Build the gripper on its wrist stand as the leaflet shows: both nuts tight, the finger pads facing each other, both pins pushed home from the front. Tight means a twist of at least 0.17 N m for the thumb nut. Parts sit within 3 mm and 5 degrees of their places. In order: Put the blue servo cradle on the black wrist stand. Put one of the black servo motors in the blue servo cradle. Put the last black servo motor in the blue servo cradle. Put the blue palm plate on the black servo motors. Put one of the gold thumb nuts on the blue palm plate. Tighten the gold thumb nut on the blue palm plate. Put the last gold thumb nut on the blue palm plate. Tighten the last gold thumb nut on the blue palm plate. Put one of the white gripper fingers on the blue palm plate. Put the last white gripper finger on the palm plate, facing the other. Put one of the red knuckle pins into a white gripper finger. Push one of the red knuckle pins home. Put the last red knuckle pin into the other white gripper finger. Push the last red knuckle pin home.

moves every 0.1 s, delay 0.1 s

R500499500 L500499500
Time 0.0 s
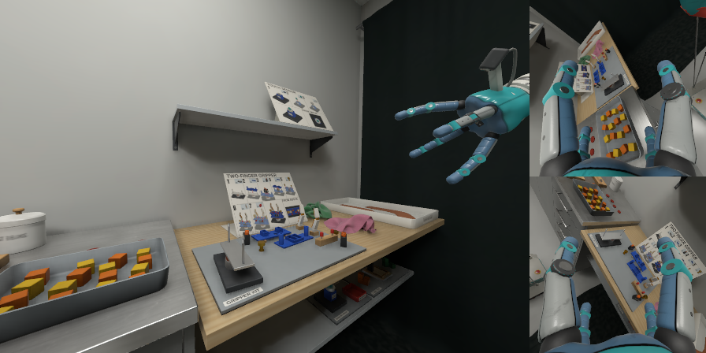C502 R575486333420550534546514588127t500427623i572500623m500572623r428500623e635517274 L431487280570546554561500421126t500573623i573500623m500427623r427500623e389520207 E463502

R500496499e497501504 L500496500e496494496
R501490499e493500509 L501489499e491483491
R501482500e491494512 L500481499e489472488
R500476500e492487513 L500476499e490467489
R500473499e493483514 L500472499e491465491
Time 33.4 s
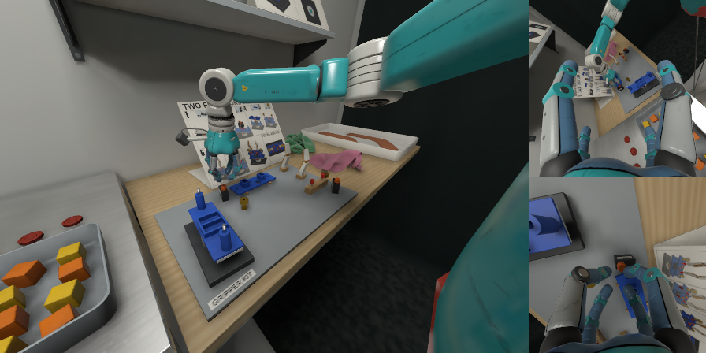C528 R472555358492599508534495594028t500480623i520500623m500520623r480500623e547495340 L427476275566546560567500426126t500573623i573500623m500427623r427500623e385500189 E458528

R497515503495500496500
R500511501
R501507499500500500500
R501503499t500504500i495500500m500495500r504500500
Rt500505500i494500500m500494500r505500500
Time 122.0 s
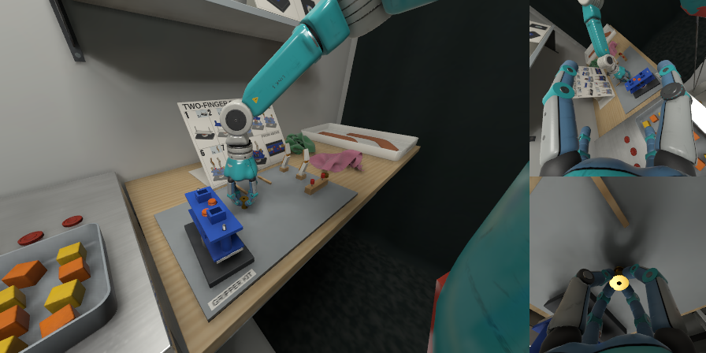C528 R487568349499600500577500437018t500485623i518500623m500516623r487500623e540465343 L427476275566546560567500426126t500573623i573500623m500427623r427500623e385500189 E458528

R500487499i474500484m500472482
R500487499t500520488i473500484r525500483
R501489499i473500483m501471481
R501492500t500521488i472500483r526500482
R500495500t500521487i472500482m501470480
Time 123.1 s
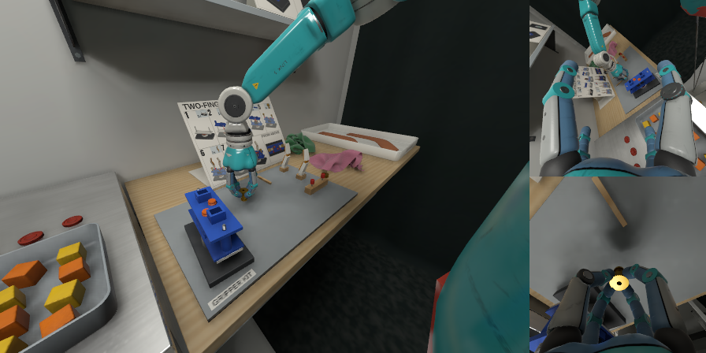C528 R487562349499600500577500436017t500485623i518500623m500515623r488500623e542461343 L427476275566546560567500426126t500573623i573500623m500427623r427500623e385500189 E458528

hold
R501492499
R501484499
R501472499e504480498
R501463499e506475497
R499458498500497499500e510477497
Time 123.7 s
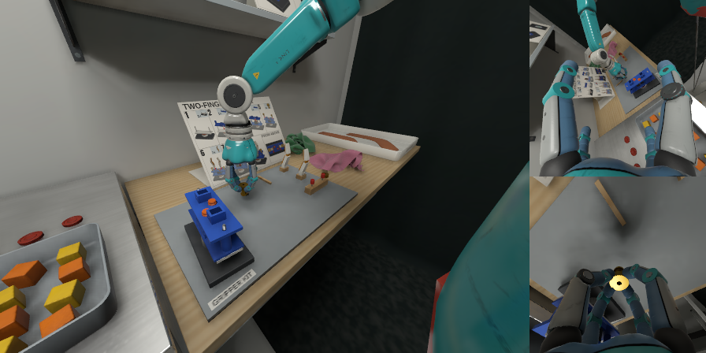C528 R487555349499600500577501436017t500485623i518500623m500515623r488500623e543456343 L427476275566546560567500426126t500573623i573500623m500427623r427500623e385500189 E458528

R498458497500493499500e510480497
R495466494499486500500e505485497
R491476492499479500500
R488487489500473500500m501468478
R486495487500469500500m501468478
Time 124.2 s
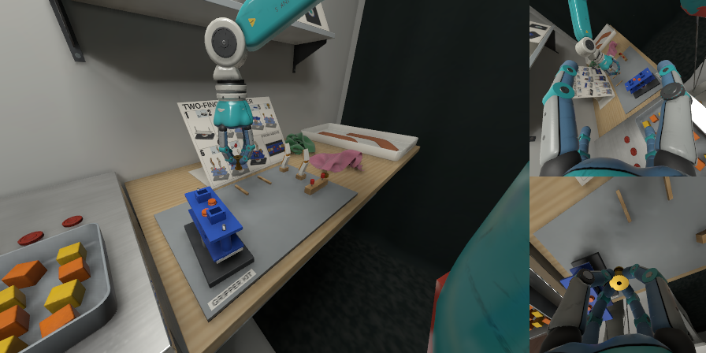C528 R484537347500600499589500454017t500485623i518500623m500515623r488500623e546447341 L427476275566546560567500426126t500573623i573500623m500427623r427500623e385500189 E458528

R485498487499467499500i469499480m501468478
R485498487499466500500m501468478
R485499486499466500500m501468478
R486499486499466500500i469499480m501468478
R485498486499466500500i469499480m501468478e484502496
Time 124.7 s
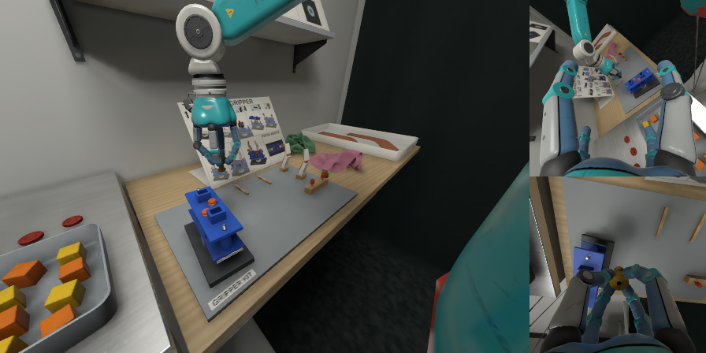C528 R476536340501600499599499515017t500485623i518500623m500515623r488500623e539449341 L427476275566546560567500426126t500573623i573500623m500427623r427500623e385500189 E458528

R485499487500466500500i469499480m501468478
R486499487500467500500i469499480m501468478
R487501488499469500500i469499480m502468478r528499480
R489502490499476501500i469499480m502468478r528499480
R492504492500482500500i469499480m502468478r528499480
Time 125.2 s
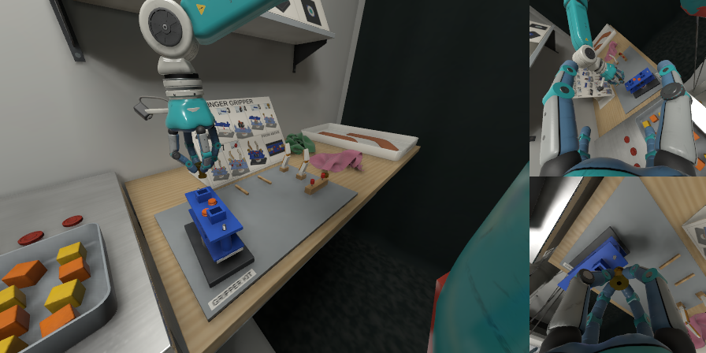C528 R467536333503600499571499570017t500485623i518500623m500515623r488500623e531452339 L427476275566546560567500426126t500573623i573500623m500427623r427500623e385500189 E458528

R496504495500489500500i469499480m502468478r528499480
R499503498500495500500i469499480m502468478r528499480
R500501499i469499480m502468478r528499480
Ri469499480m502468478r528499480
Ri469499480m502468478r528499480
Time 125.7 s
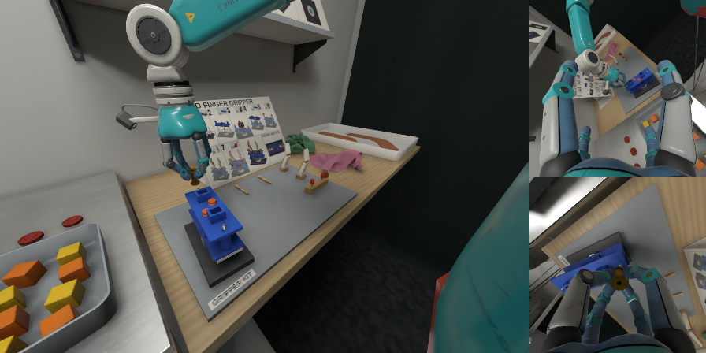C528 R465538331503600499556499583017t500485623i518500623m500515623r488500623e528454338 L427476275566546560567500426126t500573623i573500623m500427623r427500623e385500189 E458528

Ri469499480m502468478r528499480
Ri469499480m502468478r528499480
Ri469499480m502468478r528499480
Ri469499480m502468478r528499480
Ri469499480m502468478r528499480
Ri469499480m502468478r528499480
R501499500i469499480m502468478r528499480
R502500500500500501500i469499480m502468478r528499480
R502502500i469499480m502468478r528499480
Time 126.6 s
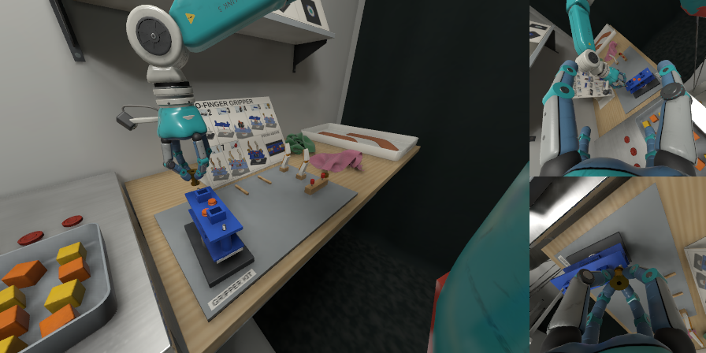C528 R465539331503600499557499582017t500485623i518500623m500515623r488500623e528454338 L427476275566546560567500426126t500573623i573500623m500427623r427500623e385500189 E458528

R502503501500500501500i469499480m502468478r528499480
R502503501500500502500i469499480m502468478r528499480
R503503500i469499480m502468478r528499480
R502504500501500501500t501523486i469499480m502468478r528499480
R501503500t501523486i469499480m502468478r528499480
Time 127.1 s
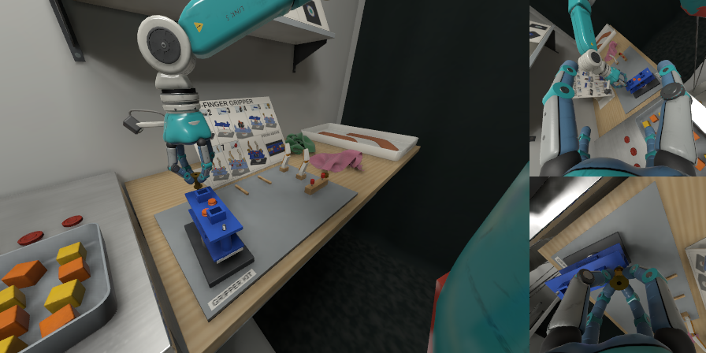C528 R466541332500600499557500582017t500485623i518500623m500515623r488500623e530456339 L427476275566546560567500426126t500573623i573500623m500427623r427500623e385500189 E458528

R501503499t501523486i469499480m502468478r528499480
R501503499t501523486i469499480m502468478r528499480
R501503499t501523486i469499480m502468478r528499480
R501502499t501523486i469499480m502468478r528499480
R501498499i469499479m502469478r528499480
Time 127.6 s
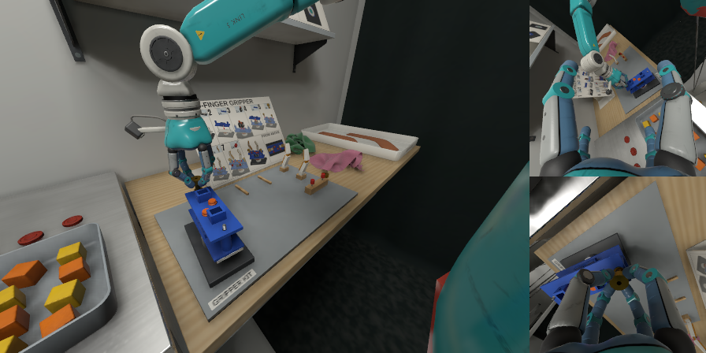C528 R466543332500600500557500582017t500485623i518500623m500515623r488500623e530457339 L427476275566546560567500426126t500573623i573500623m500427623r427500623e385500189 E458528

Rt501523485i469499479m502468477r528499480
Rt501523485i469499479m503469477r528499480
R502498499i469499479m503469478r528499480
Rt501523486i469499479m503468478r528499480
Rt501523486i469499479m503469478r528499480
Rt501523486i469499479m503469478r528499480
R502500500t501523485i469499479m503469478r528499480
R502501500t501523485i469499479m503469478r528499480
Rt501523485i469499479m503469478r528499480
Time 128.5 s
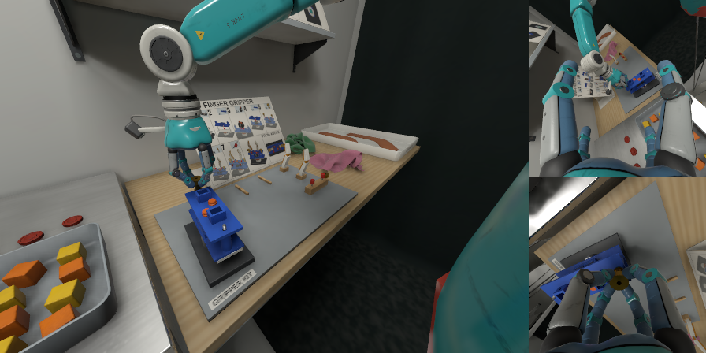C528 R466543332500600500557500582017t500485623i518500623m500515623r488500623e530457339 L427476275566546560567500426126t500573623i573500623m500427623r427500623e385500189 E458528

R502501500t501523486i469499479m503469478r528499481
Rt501523486i469499479m503469478r528499481
Rt501523486i469499479m503469478r528499481
R501499500t501523486i469499479m503469478r527499481
Rt501523486i469499479m503469478r527499481
Ri469499479m503469478r527499481
Ri469499479m503469478r528499481
R501498499i469499479m503469478r527498481
Rt501523485i469499478m503469478r527498480
Ri469498479m503469478r527498481
Rt501523486i469498479m503469478r527498481
Rt501520488i472499482m502472482r524499484
Rt500509496i487499494m501487494r511499495
Rt500499500i501500500m500501500r499500500
R501499499t500498500i502500500m500502500r498500500
Rt500497500i503500500m500503500r497500500
Rt500497499i503500499m500503499r496500499
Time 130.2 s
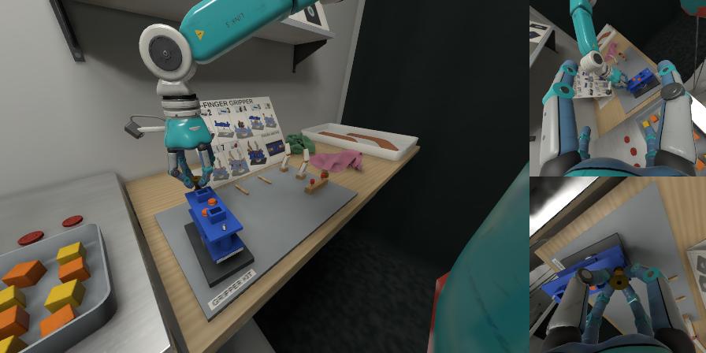C528 R466543332500600500557500582022t500483624i521500623m500517624r486500623e530457339 L427476275566546560567500426126t500573623i573500623m500427623r427500623e385500189 E458528

Rt500493500i506500500m500507500r491500500
Rt500495500i505500500m500506500r492500500
Ri502500500m500504500
Ri499500500
Ri498500500
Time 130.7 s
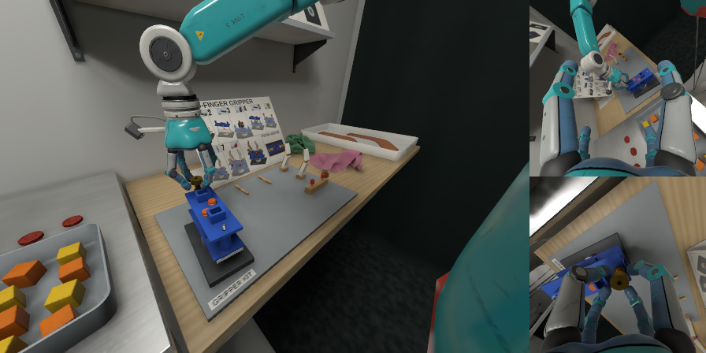C528 R466543332500600500557500582034t500477624i525500623m500523623r477500623e530457339 L427476275566546560567500426126t500573623i573500623m500427623r427500623e385500189 E458528

R501499500
R501501500
R501501501
R500500501
hold
R500499500
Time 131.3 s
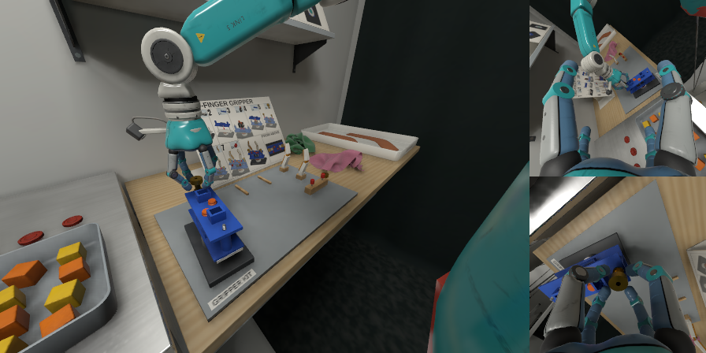C528 R466544333500600500557500582034t500476624i524500623m500523623r477500623e529457339 L427476275566546560567500426126t500573623i573500623m500427623r427500623e385500189 E458528

R500499500t500504500i498500500m500497500r501500501
Rt500506500i495500500m500495500r504500501
Rm500495500
Rt500506500i495500500m500495500r505500500
R500500500t500501500i495500500m500494500r506500500
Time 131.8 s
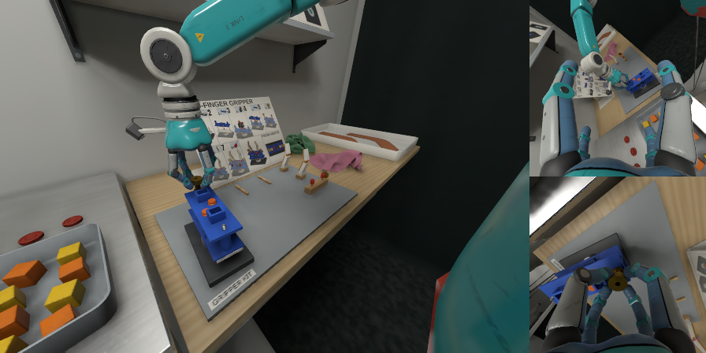C528 R465544333500600500557500582025t500481624i520500623m500519623r479500624e529457339 L427476275566546560567500426126t500573623i573500623m500427623r427500623e385500189 E458528

Ri495500500m500494500r506500500
Rt500500499i499500500m500494500r506500500
Rm500499499r506500499
Rt500510496i489500495m500489495r510500495
Rt500517492i478500488m500480488r519500488
Rt500518491i475500486m500477486r522500486
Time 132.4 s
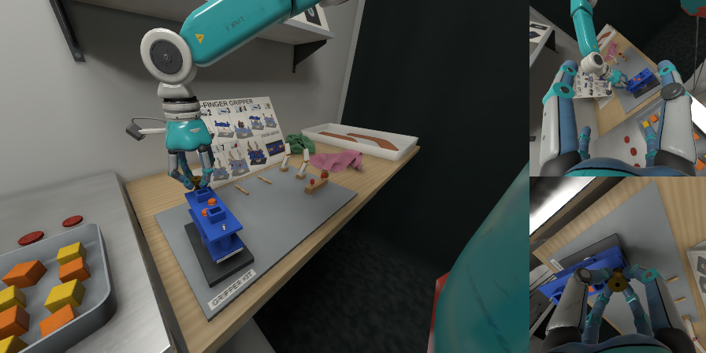C528 R465544333500600500557500582019t500482623i518500623m500515623r485500624e529458339 L427476275566546560567500426126t500573623i573500623m500427623r427500623e385500189 E458528

Ri476500486m500477486
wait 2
Rt500510495i485500493m500486493r513500493
Rt500502499i497500499m500497499r502500499
Rt500499500i501500500m500501500r499500500
Rt500498500i502500500m500502500r498500500
Rt500497500i503500500m500503500r497500500
Rt500495499i505500499m500507499r494500499
Rr494500500
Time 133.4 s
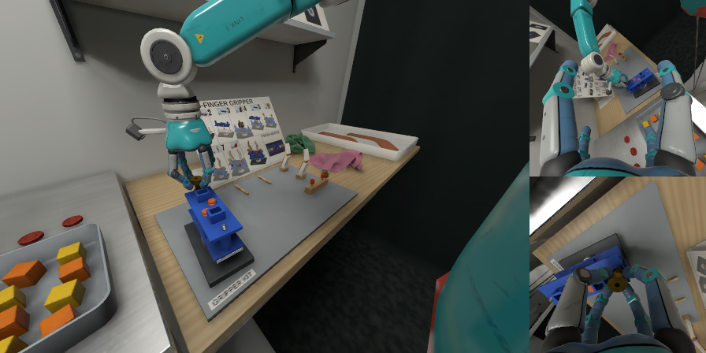C528 R465544333500600500557500582023t500480624i519500624m500516623r483500623e529458339 L427476275566546560567500426126t500573623i573500623m500427623r427500623e385500189 E458528

Rt500498500i503500500m500505500
hold
hold
hold
R500499499
R499499499r497500501
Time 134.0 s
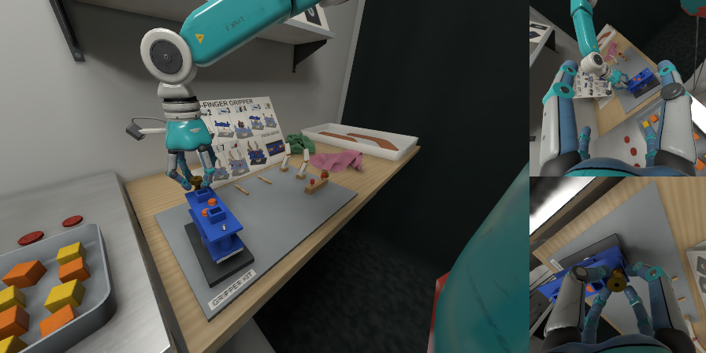C528 R465544333500600500557500582032t500477623i523500623m500523623r479500623e529458339 L427476275566546560567500426126t500573623i573500623m500427623r427500623e385500189 E458528

hold
hold
Rt500503500i497500500m500497500r501500501
Rt500506500i495500500m500495500r504500500
Ri495500500m500495500r505500500
Rt500506500i494500500m500495500r505500500
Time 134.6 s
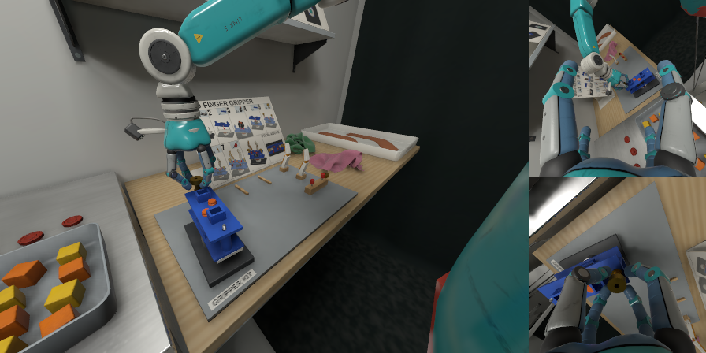C528 R465544333500600500557500582026t500481623i520500623m500520623r480500623e529458339 L427476275566546560567500426126t500573623i573500623m500427623r427500623e385500189 E458528

Rt500506500i494500500m500495500r505500500
Rt500500499i494500500m500495500r505500500
Rt500504498i496500498m500496498r504500498
Rt500512493i484500491m500484491r516500491
Rt500521489i474500483m500474483r526500483
Rt500524485i470500478m500470478r531500478
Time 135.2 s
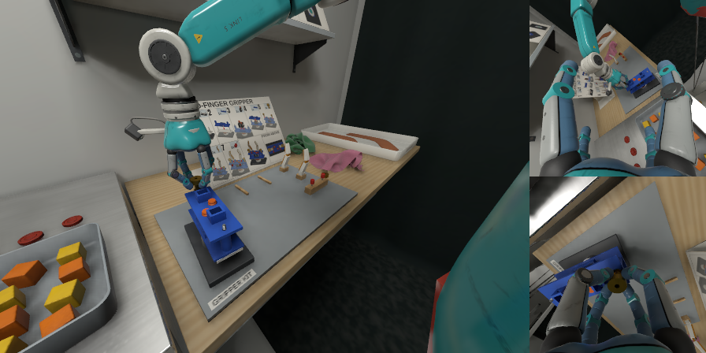C528 R465544333500600500557500582019t500483623i516500623m500516623r483500623e529458339 L427476275566546560567500426126t500573623i573500623m500427623r427500623e385500189 E458528

Rt500523486m500471480
Rr529500480
Rt500517489i480500486m500478485r523500484
Rt500514491i482500488m500479486r521500486
Rt500509495i488500494m500486492r515500492
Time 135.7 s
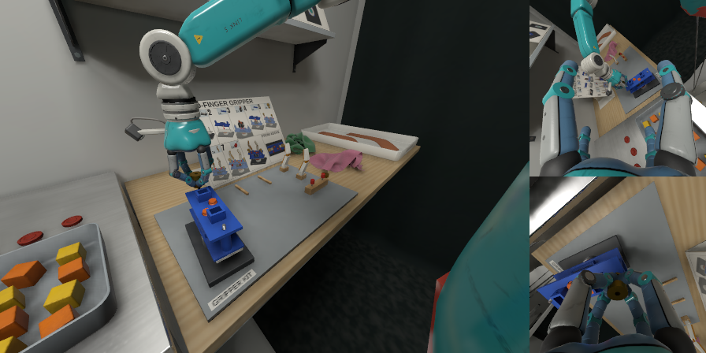C528 R465544333500600500557500582006t500491620i508500619m500510620r490500620e529458339 L427476275566546560567500426126t500573623i573500623m500427623r427500623e385500189 E458528

Rm500485491r515500491
R501499499
Rt500510494
R501498498
hold
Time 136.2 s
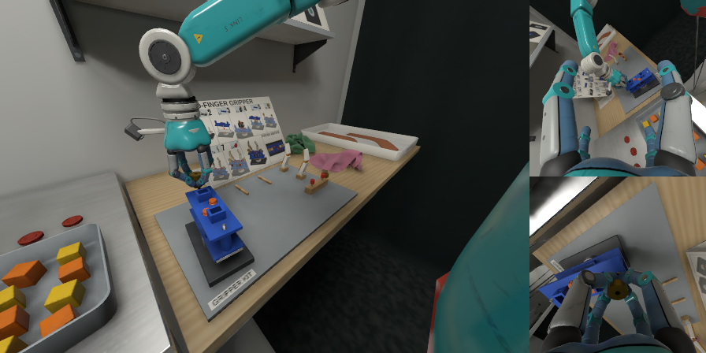C528 R465544333500600500557500582007t500490621i509500620m500510620r490500620e529458339 L427476275566546560567500426126t500573623i573500623m500427623r427500623e385500189 E458528

R501499499
hold
hold
R501498500500497500500
R501498500500494500500
R501499500500490500500
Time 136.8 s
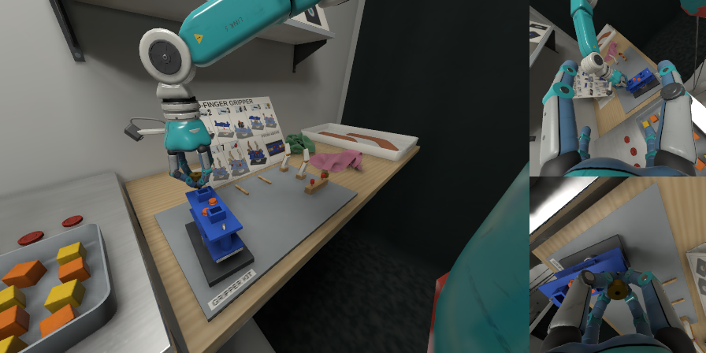C528 R465544332500600500554500584007t500490621i509500620m500510620r490500620e529458339 L427476275566546560567500426126t500573623i573500623m500427623r427500623e385500189 E458528

R501499500500486500500
R501499500500483500500
R501499500500482500500
R501500500500484500500
R501500500500488500500
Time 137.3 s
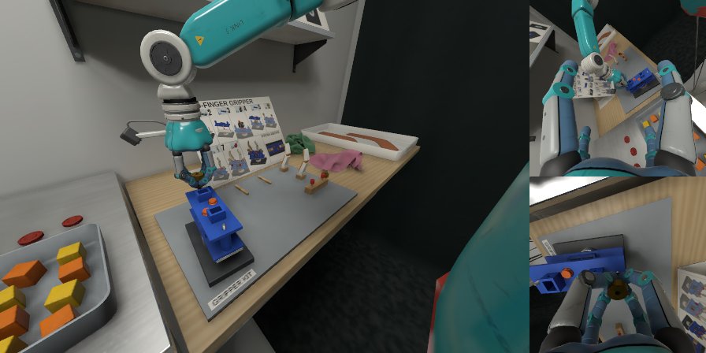C528 R465545333500600500528500596007t500490621i509500620m500510620r490500620e529459339 L427476275566546560567500426126t500573623i573500623m500427623r427500623e385500189 E458528

R501500499500493500500
R501500499500497501500
hold
R500498500500500500500
hold
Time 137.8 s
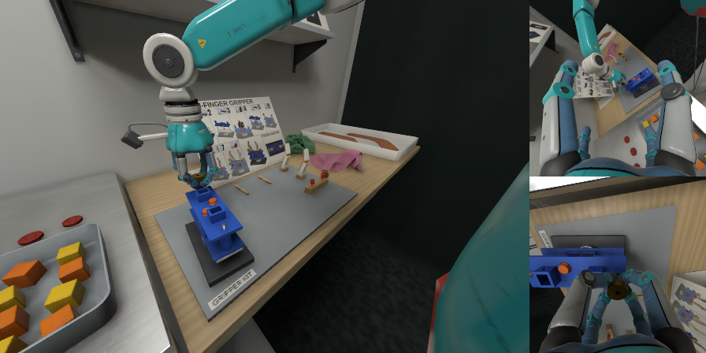C528 R466545333500600500518500598007t500490621i509500620m500510620r490500620e530460339 L427476275566546560567500426126t500573623i573500623m500427623r427500623e385500189 E458528

Ri488499493m499485491r515499491
Rt500511494i488499493m499485491r515499491
Ri488499493m499485491r515499491
Ri488499493m499485490r516499490
Ri488499493m499485490r516499490
Ri488499493m498485490r516499490
Ri488499493m498485490r515499490
R501499499i488499493m498485491r515499490
R501500499i488499493m498485491r515499490
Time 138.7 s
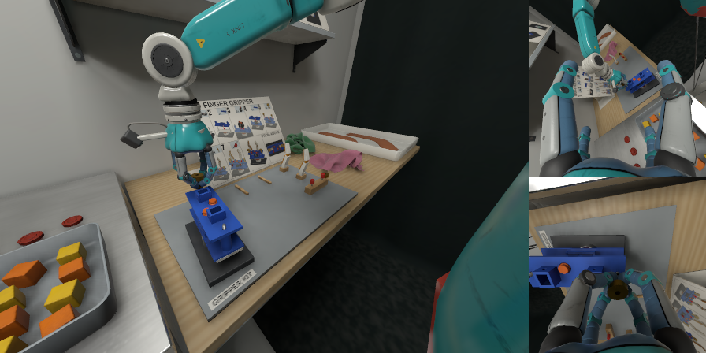C528 R465545333500600500519500598007t500490621i509500620m500510620r490500620e530460339 L427476275566546560567500426126t500573623i573500623m500427623r427500623e385500189 E458528

R501501499t500511493i487499493m498484491r516499491
R500501499t500512493i487499493m498484490r516499490
R501501499t500512492i486499492m498483489r517499489
Ri486499492m498483489r517499489
Ri486499492m498483489r517499489
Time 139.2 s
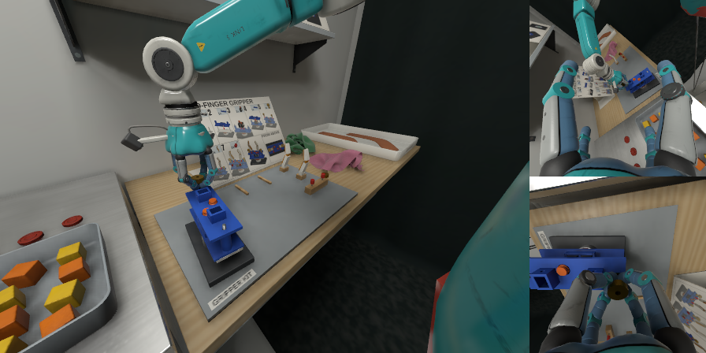C528 R465546333500600500519500598007t500490621i509500620m500510620r490500620e529460339 L427476275566546560567500426126t500573623i573500623m500427623r427500623e385500189 E458528

Ri486499492m498483489r517499490
Ri486499492m498483489r517499490
R501498499t500506496i493499496m499491495r509499495
Rt500500501i499500500m500499500r501500500
R501497499t500499500i501500500m500501500r499500500
R501496499t500498500i503500500m500503500r497500500
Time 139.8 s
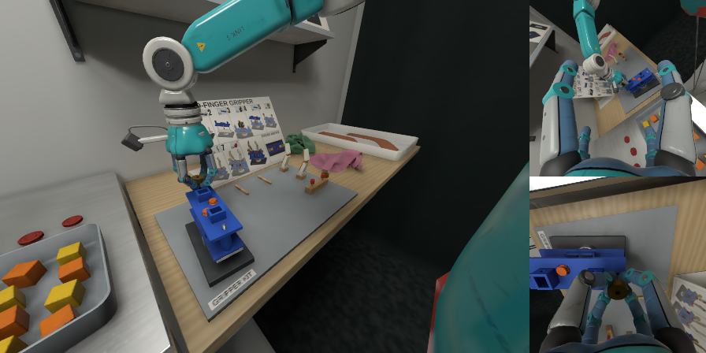C528 R465546333500600500519500598009t500489622i510500621m500511621r489500621e530460339 L427476275566546560567500426126t500573623i573500623m500427623r427500623e385500189 E458528

R501496500t500497499i504500500m500503500r497500500
R500496500t500491500i509500501m500509500r491500500
R500497499t500490501i510500502m500510501r490500501
Rt500492502i509500502m500509502r491500502
hold
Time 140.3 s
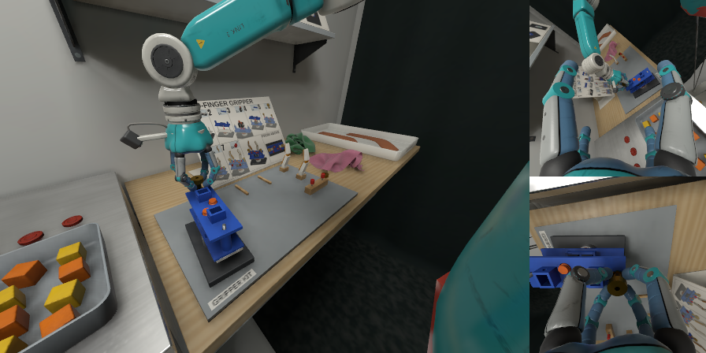C528 R465545333500600500519500598027t500480622i519500622m500520621r480500621e530460339 L427476275566546560567500426126t500573623i573500623m500427623r427500623e385500189 E458528

Rt500498501i504500501
R501498500
R501497499t500499500
R501495499
R501494499
R501494500
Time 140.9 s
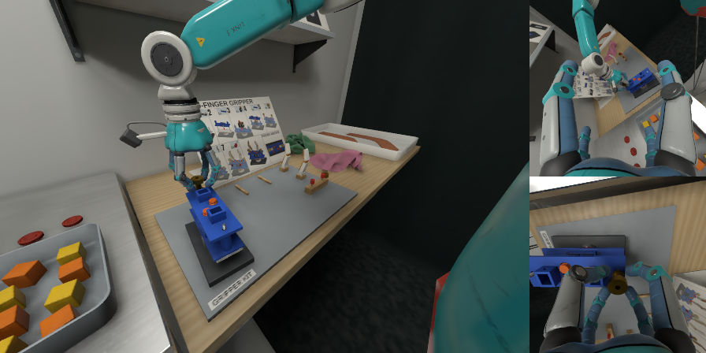C528 R465545333500600500519500598033t500477623i523500623m500523623r477500623e530459339 L427476275566546560567500426126t500573623i573500623m500427623r427500623e385500189 E458528

R501495499
hold
R501498499
hold
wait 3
R500498500500478500500t500502499i498500499m500497499r502500499
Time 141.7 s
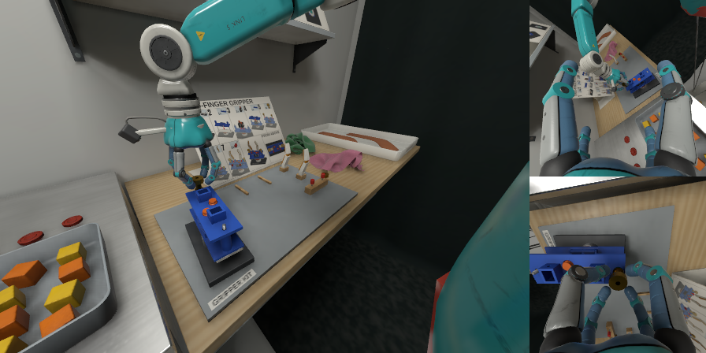C528 R465543333500600500519500598033t500477623i523500623m500523623r477500623e530458339 L427476275566546560567500426126t500573623i573500623m500427623r427500623e385500189 E458528

R500498500500455500500t500506498i491500497m500491497r508500497e499502500
R500499500499448500500t500502499i497500499m500497499r503500499
R500498499499448501500t500506498i491500497m500492497r509500497
R501498499500448501500t500497502i503500502m500504502r497500502
R501498500500447501500i504500502
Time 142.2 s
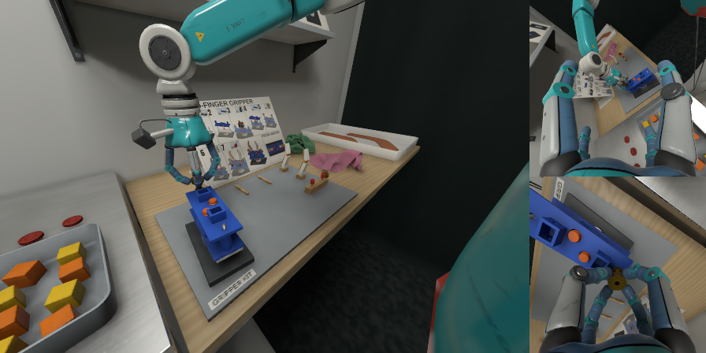C528 R465543333500600500448500585024t500480622i518500621m500518621r482500621e531460340 L427476275566546560567500426126t500573623i573500623m500427623r427500623e385500189 E458528

R501499499500447500500m500506503r494500503e499502500
R501499500500451500500i503500501m500503501r497500501
R500498499500470500500
R501499499500490500500
R501498499500498500500
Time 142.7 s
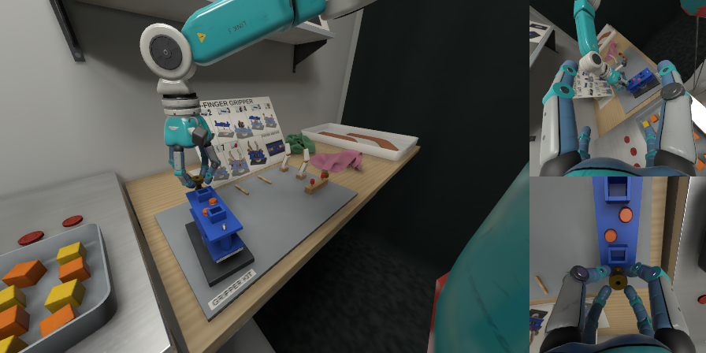C528 R465543333500600500401500517032t500478624i522500623m500522623r478500623e531462340 L427476275566546560567500426126t500573623i573500623m500427623r427500623e385500189 E458528

Rt500505500i496500500m500495500r504500500
Rt500506500i495500500r505500500
Rt500506500i495500500m500495500r505500500
Rt500506500i495500500m500494500r505500500
Rt500506500i495500500m500494500r505500500
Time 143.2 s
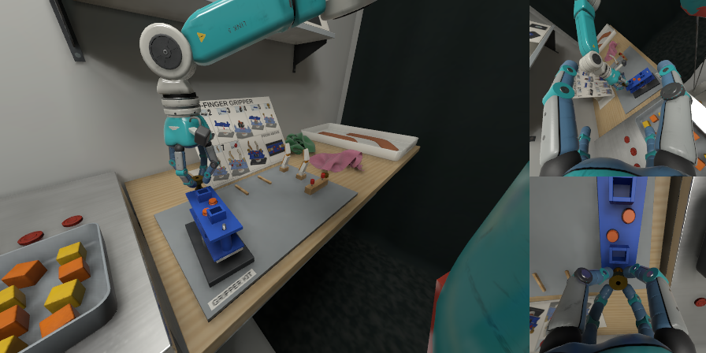C528 R465543333500600500401500515023t500483624i519500623m500518623r481500623e531462340 L427476275566546560567500426126t500573623i573500623m500427623r427500623e385500189 E458528

Rt500501500i499500500m500499500r505500500
Rt500505497i495500497m500494497r505500498
Rt500512493i485500492m500484491r514500492
Rt500518490i477500487m500476486r521500487
Rt500514492i481500490m500481489r517500490
Rt500514493i482500491m500481490r516500491
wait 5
R500498500
hold
hold
R500498500500511500500t500517490i477500487m500476486r521500487
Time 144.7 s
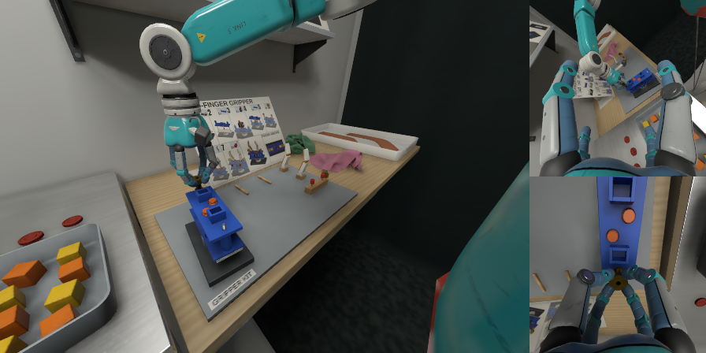C528 R465543333500600500401500515018t500485624i516500623m500516623r485500623e531462340 L427476275566546560567500426126t500573623i573500623m500427623r427500623e385500189 E458528

R500499500500529500500t500519489i475500485m500475484r523500485
R500500500501542500500t500521487i472500482m500471481r526500482
R500500500501546500500
R500501500500546500500
R500501500500546500500
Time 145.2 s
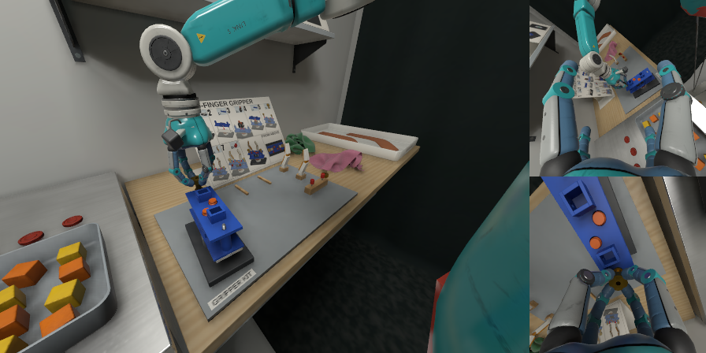C528 R465543333500600500424500565017t500485623i516500623m500515623r486500622e531461340 L427476275566546560567500426126t500573623i573500623m500427623r427500623e385500189 E458528

R500501500501547500500
R500500500501548500500
R500500501500547500500
R500501501500546499500
R500501501500547499500
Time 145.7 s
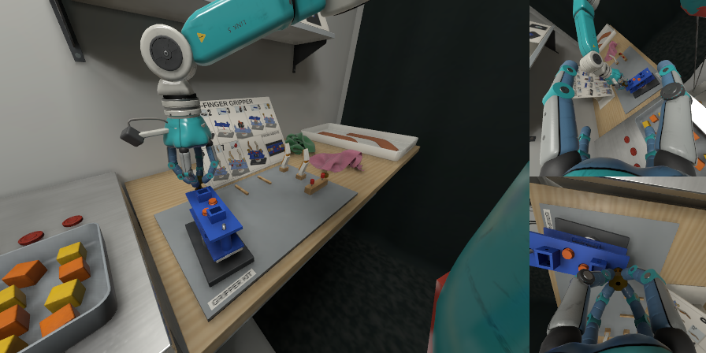C528 R465543333500600500501500600017t500485623i516500623m500515623r485500622e531460340 L427476275566546560567500426126t500573623i573500623m500427623r427500623e385500189 E458528

R500500501501547500500
R500500501501547500500
R500500501500547500500
R500501501500547499500
R500500501501547499500
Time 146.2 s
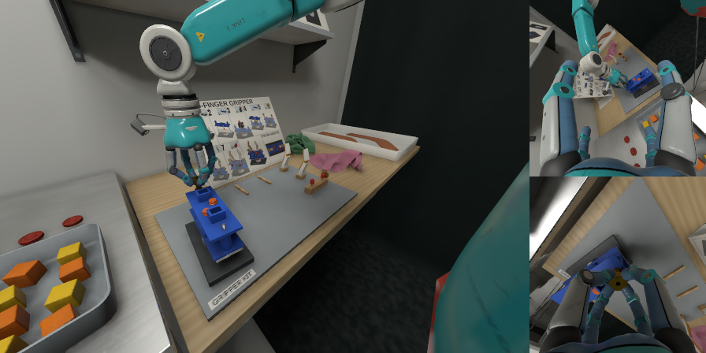C528 R465543333500600500577500563017t500485623i516500623m500516623r485500622e530459340 L427476275566546560567500426126t500573623i573500623m500427623r427500623e385500189 E458528

R501500501501547499500
R501501501500547500500
R501501501500547500500
R501500501501547499500
R501500501501547499500
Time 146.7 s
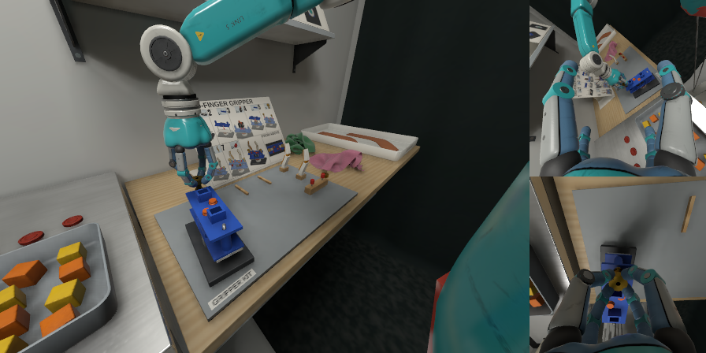C528 R465543333500600500598500480017t500486623i516500623m500516623r485500622e530458339 L427476275566546560567500426126t500573623i573500623m500427623r427500623e385500189 E458528

R501501500500547500500
R501501500500547500500
R501500500500547499500
R501500500500547499500
R501501500500547499500
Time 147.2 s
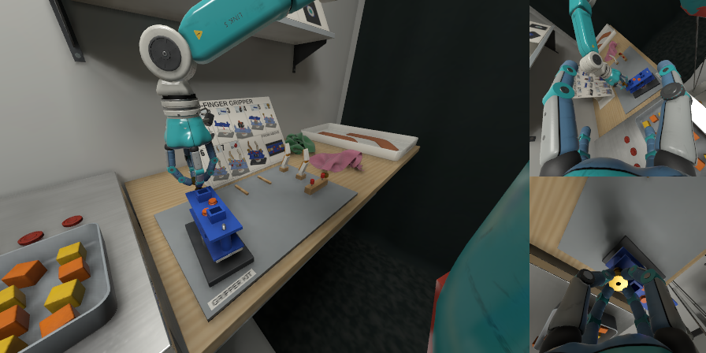C528 R465543333500600500547500412017t500486623i516500623m500516623r485500622e529456339 L427476275566546560567500426126t500573623i573500623m500427623r427500623e385500189 E458528

R501501500500546500500
R501501500501547500500
R501501499500546499500
R501500499500546499500
R501501499500547500500
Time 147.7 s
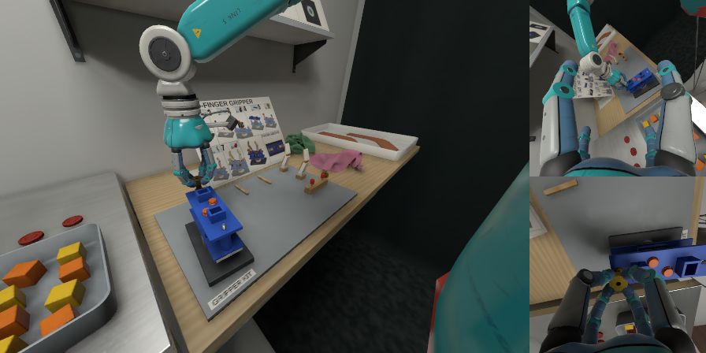C528 R465543333500600500462500408017t500486623i516500623m500516623r485500622e528454338 L427476275566546560567500426126t500573623i573500623m500427623r427500623e385500189 E458528

R500501499500546500500
R500500499500539499500
R500500499500521500500
hold
hold
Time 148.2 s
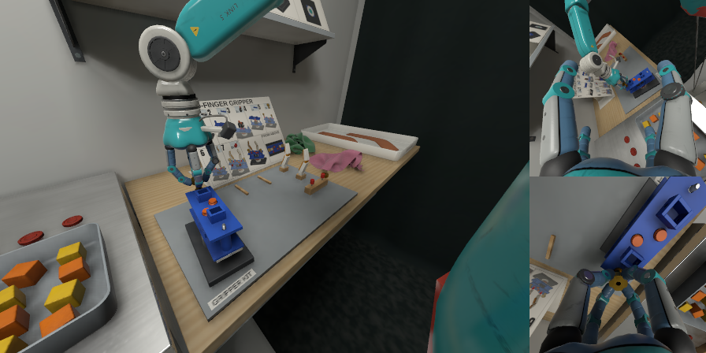C528 R465543333500600500411500455017t500485623i516500623m500516623r486500622e526452337 L427476275566546560567500426126t500573623i573500623m500427623r427500623e385500189 E458528

hold
R500499499500498500500t500513493i482500491m501481490r517500491
R500500499500496500500t500502499i497500499m500497499r503500499
R500499499500495500500t500499500i501500500m500501500r499500500
R500498499500491500500t500498500i502500500m500503500r498500500
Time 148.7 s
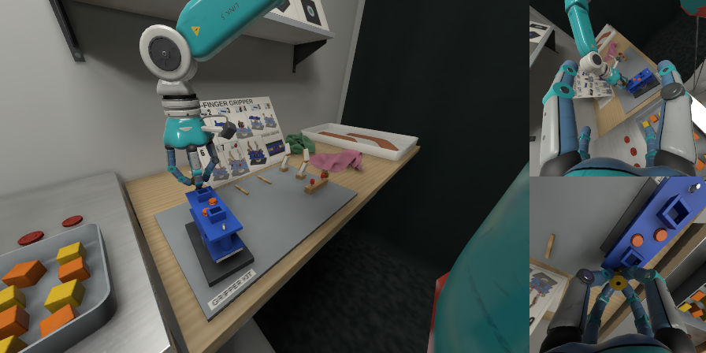C528 R465543333500600500412500453019t500484624i517500623m500516623r485500623e527452337 L427476275566546560567500426126t500573623i573500623m500427623r427500623e385500189 E458528

R500498499500473500500t500497499i503500499m500503499r497500499
R501497500500455500500t500495499i505500499m500505499r495500499
R501497500500445500500t500495500i505500500m500504500r494500500
R501498499499442500500t500496500i504500500r496500501
R501499499499442501500t500499500i501500500
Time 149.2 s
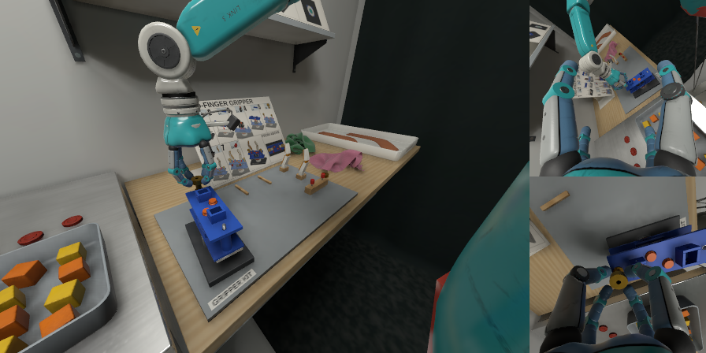C528 R465542333500600500464500407030t500478623i522500623m500521623r479500622e528454338 L427476275566546560567500426126t500573623i573500623m500427623r427500623e385500189 E458528

R501498500500441501500
R501498500500441501500i499500500
R500499499500442500500e501504501
R500499499500441500500
R500499499500441500500
